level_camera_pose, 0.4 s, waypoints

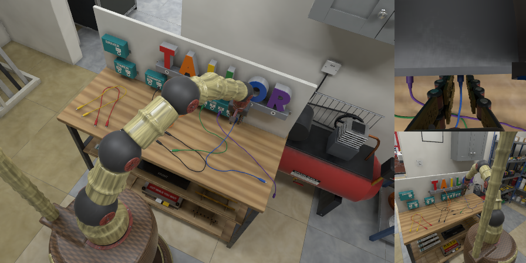R 286 1087 839, 10 97 22, 92 -1 -39, 21. Base. Camera 1164, 7 82 57, 100 -9 0
R571772460510597522592499461021 B500500500

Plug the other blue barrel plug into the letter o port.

R572767455510597521592499460046
